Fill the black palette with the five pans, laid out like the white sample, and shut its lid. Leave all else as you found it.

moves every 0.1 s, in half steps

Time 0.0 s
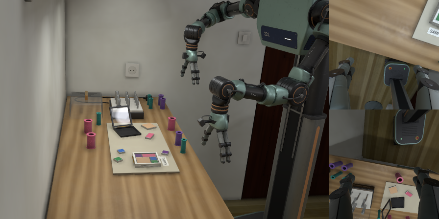C520 R540622726500600500541500409126t500425646i512574647m488574647e581541790 L556646561500600500458500591126t500575645i512426647m488426647e628595594

R504498501 L502498499
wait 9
B503502502
B511507506
R502496499 B522514512
B533521518
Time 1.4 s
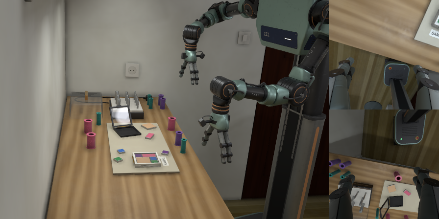C520 R538621721500600500543500410126t500425646i512574647m488574647e577541785 L556645557500600499457501590126t500575645i512426647m488426647e626595590

B542528523
B549533526
B553536529
B554537530
B554537531
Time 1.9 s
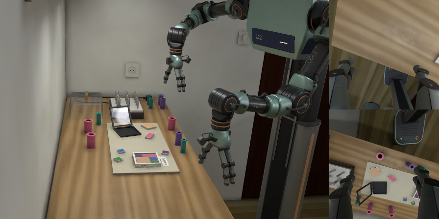C520 R517621681500600500551500414126t500425646i512574647m488574647e551541750 L551646520500600500448500586126t500575645i512426647m488426647e619595561

B550533528
B544530525
L505496505 B537525521
B529519517
B519512511
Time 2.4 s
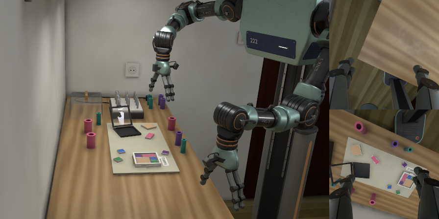C520 R503622646500600501559500419126t500425646i512574647m488574647e530540718 L551647488500600500441500581126t500575645i512426647m488426647e616595536

hold
hold
hold
hold
hold
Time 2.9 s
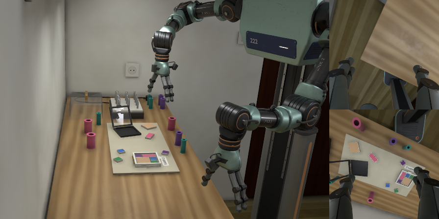C520 R503621645500600500559500419126t500425646i512574647m488574647e529540716 L552645487500600500440500580126t500575645i512426647m488426647e616595534

hold
hold
hold
hold
hold
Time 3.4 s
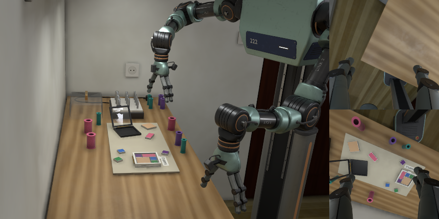C520 R502622644500600500559500419126t500425646i512574647m488574647e529541715 L552646486500600500440500580126t500575645i512426647m488426647e616595533

hold
R501510502500506500500t500508500i500492500m500492500
R501526504500514500500t500512500i500488500m500488500
R499548518500526500500t500511500i500489500m500489500
R497566536500540500500t500509499i500490499m500490499
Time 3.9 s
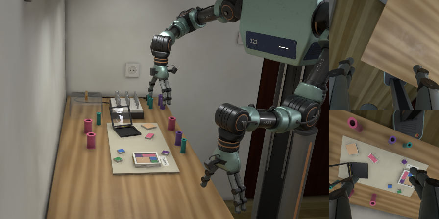C520 R502627645501600500551500414110t500436646i512563647m488563647e534550716 L551646486500600500440500580126t500575645i512426647m488426647e615595533

R493580558500560500500t500507500i500489500m500489500
R487582575500576500500t500506500i500489500m500489500
R484580587502586500500t500506500i500488500m500488500
R483574591502590500500t500507500i500489498m500489498
R482570595500590502500t500507500i500489494m500489494
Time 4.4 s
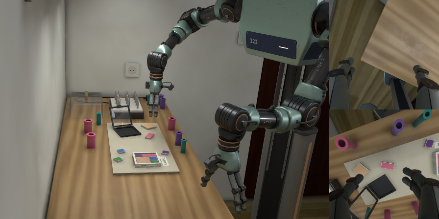C520 R498649665501600500485500401085t500445646i512547646m488547646e538548719 L552646486500600500440500580126t500575645i512426647m488426647e615595533

R482568596500588502500t500508500i500489489m500489489
R485564591500578502500t500508498i500494493m500494493
R487560583500566500500t500509495i500496494m500496494
R490554565502550500500t500509492
R493548546502534500500t500508493
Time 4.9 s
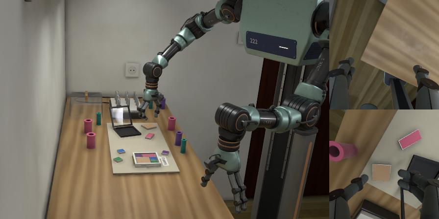C520 R494664686501600499431500428062t500457643i512536637m488536637e546557720 L552646486500600500440500580126t500575645i512426647m488426647e615595533

R497536520501518502500t500506502i500495498m500495498
R500524506t500498503i500501500m500501500
R502512499t500501496i500501500m500501500
Rt500504496i500498500m500498500
Rt500501495i500501500m500501500
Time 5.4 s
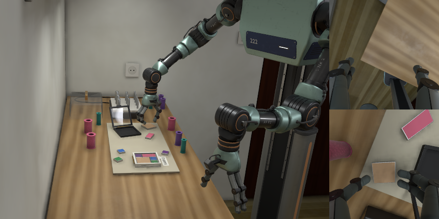C520 R493672690500600500423500436053t500464637i512534635m488534635e550565717 L552646486500600500440500580126t500575645i512426647m488426647e615595533

Rt500500497
hold
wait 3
R504494499
hold
hold
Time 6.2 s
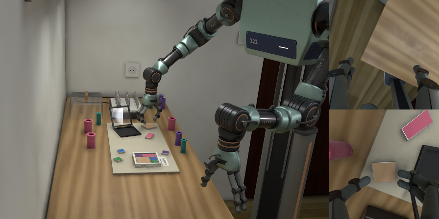C520 R493672689500600500423500436055t500463635i512535635m488535635e550564717 L552646486500600500440500580126t500575645i512426647m488426647e615595533

hold
R504506499
R505516497
R505520497
R502520499
R502514499
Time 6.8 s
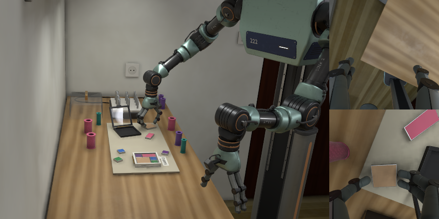C520 R493675689500600500423500436055t500463635i512535635m488535635e552569715 L552646486500600500440500580126t500575645i512426647m488426647e615595533

R502508499
hold
R502500500
hold
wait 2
R502500500
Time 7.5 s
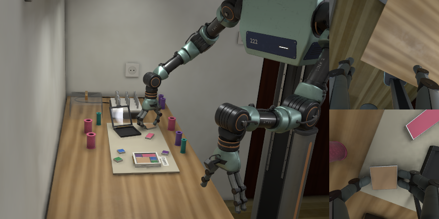C520 R493677689500600500423500436055t500463635i512535635m488535635e553571714 L552646486500600500440500580126t500575645i512426647m488426647e615595533

R500500500
hold
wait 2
Rt500505495i500495495m500495495
hold
Rt500502498i500498498
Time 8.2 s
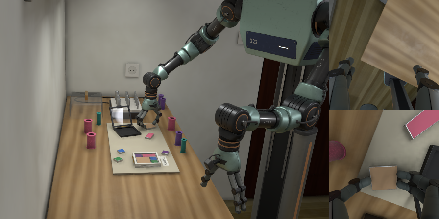C520 R493678689500600500423500436048t500467631i512532631m488532631e552571713 L552646486500600500440500580126t500575645i512426647m488426647e615595533

Rt500501502i500500502m500500502
Rt500501503i500499503m500500503
Rt500502501i500498500m500498501
Ri500497498
Rt500503499m500498498
hold
Rt500503499
R502498500
R502494500
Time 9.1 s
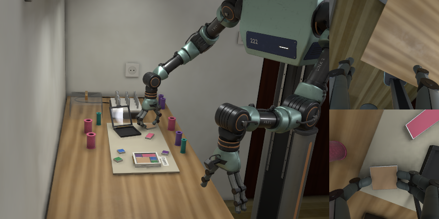C520 R493677689500600500423500436048t500467632i512532632m488532632e552571714 L552646486500600500440500580126t500575645i512426647m488426647e615595533

R500488498
R500480498t500504499i500497499m500497499
R486470488500502500500t500504498
R463462474500508500500t500505498i500496498m500496498
R439460458500514500500t500506498i500495498
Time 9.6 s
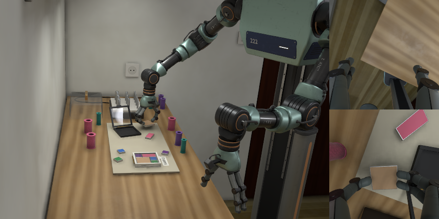C520 R489672687500600500422500438048t500467632i512532632m488532632e549569714 L552646486500600500440500580126t500575645i512426647m488426647e615595533

R425466448500518500500m500495498
R418478442500518500500t500507497i500494498
R419490444500518500500t500508497m500494498
R428502451500516500500
R444516461500512500500
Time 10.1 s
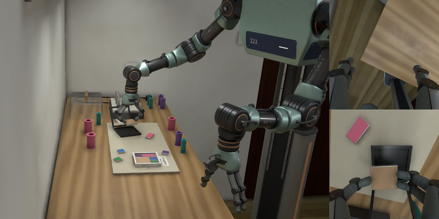C520 R469668673501600500413500451048t500467632i512532632m488532632e540581696 L551646486500600500440500580126t500575645i512426647m488426647e615595533

R466524473500508502500
R486526488
R500518500501500502500
R504506501
hold
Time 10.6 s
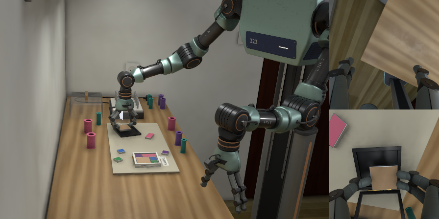C520 R464674670500600500411500454048t500467632i512532632m488532632e536585687 L552646486500600500440500580126t500575645i512426647m488426647e616595533

hold
hold
R502498500
R502500500
R502502499
R504504499
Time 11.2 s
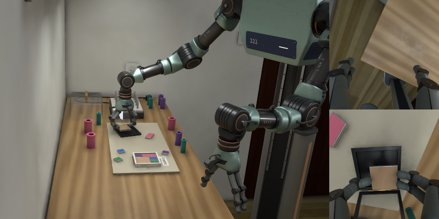C520 R464674669500600500411500454048t500467632i512532632m488532632e536586686 L552646486500600500440500580126t500575645i512426647m488426647e616595533

R504508499
R502510500
R500506500
R498500501
hold
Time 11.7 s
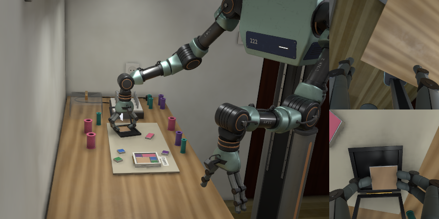C520 R464676670500600500411500454048t500467632i512532632m488532632e535586685 L552646486500600500440500580126t500575645i512426647m488426647e616595533

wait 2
Rt500504498i500497499m500497499
Rt500500499i500499500m500499500
R503490497t500498502i500502502m500502502
R504476493
R503466474500498500500
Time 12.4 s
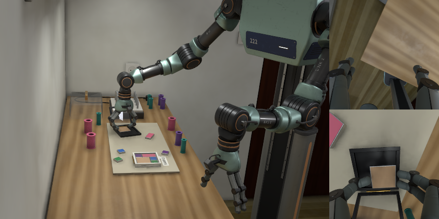C520 R463674669500600500411500454051t500465633i512533633m488533633e536586686 L551646486500600500440500580126t500575645i512426647m488426647e616595533

R505466441500494500500i500501501m500501501
R506472411500492500500
R505476392500490500500t500500499
R506480386500488500500
R505484384500486500500
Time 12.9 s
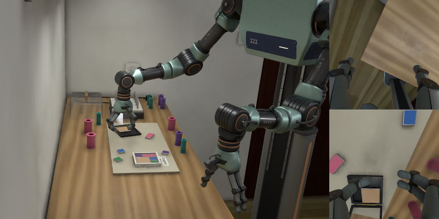C520 R464668647500600500415500447053t500465633i512534634m488534634e536590676 L552646486500600500440500580126t500575645i512426647m488426647e616595533

R506488388500486500500
R506490386500486500500
R506492388500486500500
R506496388500486500500
R506498386500488500500
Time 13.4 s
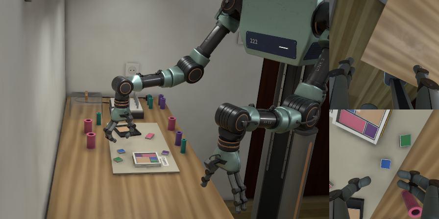C520 R465666617500600500422500437053t500465633i512534634m488534634e535594653 L552646486500600500440500580126t500575645i512426647m488426647e616595533

R506502388500488500500
R505508398500490502500
R504516420500492502500
R504522445
R502524476
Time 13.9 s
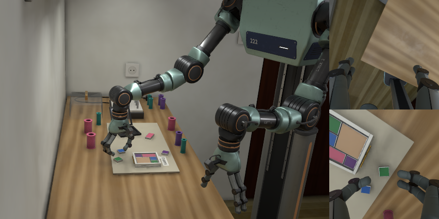C520 R466671593500600500428500431053t500465633i512534634m488534634e532589633 L552646486500600500440500580126t500575645i512426647m488426647e616595533

R503520497
hold
hold
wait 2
R502498500
Rt500503497i500496497m500496497
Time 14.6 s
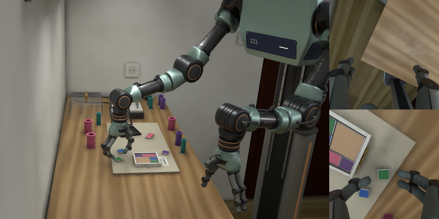C520 R466673593500600500428500431053t500465633i512534634m488534634e531588631 L552646486500600500440500580126t500575645i512426647m488426647e616595533

R502500500t500505497i500495497m500495497
R504502501
R503506503500498500500i500496499m500496499
R503512503i500494499m500494499
R501514502t500501500
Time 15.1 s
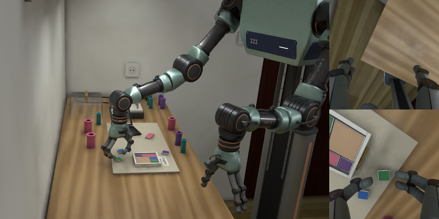C520 R466674593500600500428500430043t500469630i512529631m488529631e531587631 L552646486500600500440500580126t500575645i512426647m488426647e616595533

R502514500t500505500
R502512500t500506499i500499499m500499499
R504508501t500503500i500499500m500499500
R502502500t500502499i500497500m500497500
Rt500505497i500494498m500494498
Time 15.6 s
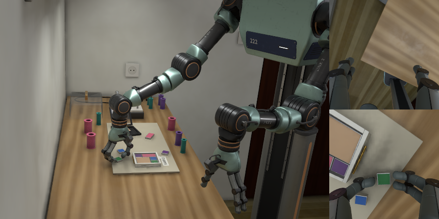C520 R466678593500600500428500430033t500474629i512525630m488525630e529585629 L552646486500600500440500580126t500575645i512426647m488426647e616595533

Rt500501500i500499500m500499500
R503498503t500499501i500502501m500502501
Rt500501502i500498502m500498502
Rt500504501i500496501m500496501
Rt500505500
Rt500505500i500495500m500495500
